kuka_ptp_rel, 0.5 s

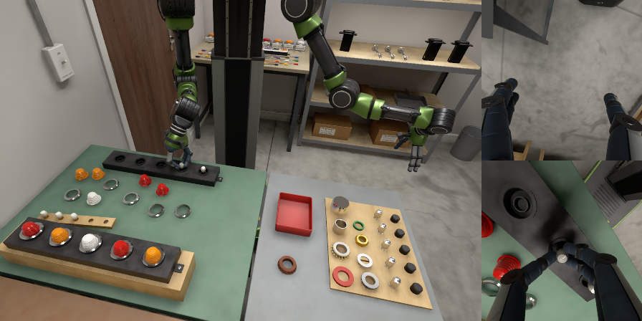R joints -10 -23 127 -31 -80 -124, 360 -222 53, 2 4 -100, -69 72 2, 10, tips 0 -15 145, 12 11 146, -12 12 146. L joints 61 33 62 -37 -112 -70, 294 725 58, 0 0 -100, -100 0 0, 126, tips 0 75 145, 12 -74 147, -12 -74 147. Torso joints 667. Camera 1165 -7 761, -76 2 -65, 1 100 3

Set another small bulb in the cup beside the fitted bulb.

R: PTP_REL {A1 2.25, A2 2.77, A3 0.36, A4 3.02, A5 -4.84, A6 -4.49}
R: GRIP(16.9)
R: SET_thumb({thumb_x 0.0, thumb_y -6.9, thumb_z 1.6})
R: SET_index({index_x 0.0, index_y 6.5, index_z 1.6})
R: SET_middle({middle_x 0.0, middle_y 6.5, middle_z 1.6})
L: PTP_REL {A1 0.03, A2 -0.06, A3 0.13, A4 0.00, A5 -0.03, A6 -0.06}
